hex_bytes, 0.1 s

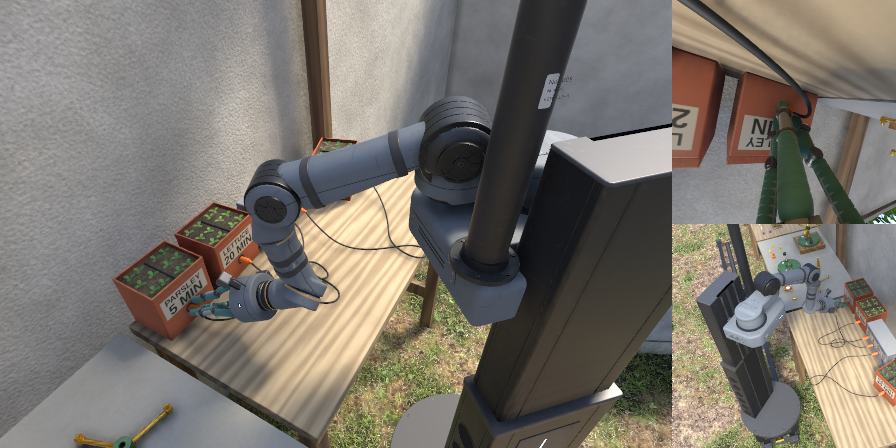R -348 734 608, -88 41 23, 21 78 -59, 18. Base. Camera 1590, -2 63 77, 100 4 0

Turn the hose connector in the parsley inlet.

800800800800800800BD1800800800
